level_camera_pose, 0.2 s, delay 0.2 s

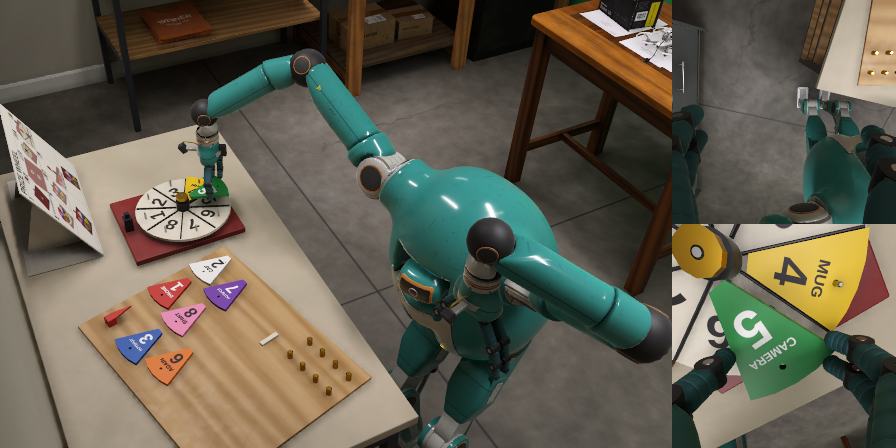R -303 1335 1654, 1 100 2, 5 -2 100, 74, tips 0 -50 145, 12 41 147, -12 41 147. L 255 1015 844, 0 100 0, -62 0 79, 126, tips 0 75 145, 12 -74 147, -12 -74 147. Base. Camera 1426, 2 67 75, 100 -3 0
R424834664501600502505498600074t500500500i500500500m500500500 L564754461500600500438500579126t500500500i500500500m500500500 B500500500

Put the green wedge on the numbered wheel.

R424835665501600502508498600059t500508500i500495500m500493499
